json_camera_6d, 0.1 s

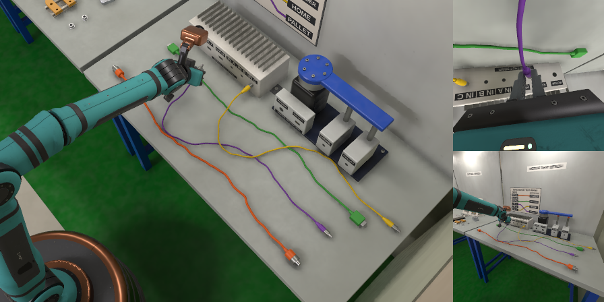R -96 -266 1477, 33 -24 91, -90 -38 22, 13. Camera 1261, -3 -46 -89
{"arm": {"position": [-0.096, -0.266, 1.477], "rotation": [-0.288, 0.894, 0.343, -0.900, -0.375, 0.224], "gripper": 0.013}}

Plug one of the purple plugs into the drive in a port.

{"arm": {"position": [-0.053, -0.251, 1.470], "rotation": [-0.423, 0.820, 0.386, -0.778, -0.547, 0.309], "gripper": 0.000}}
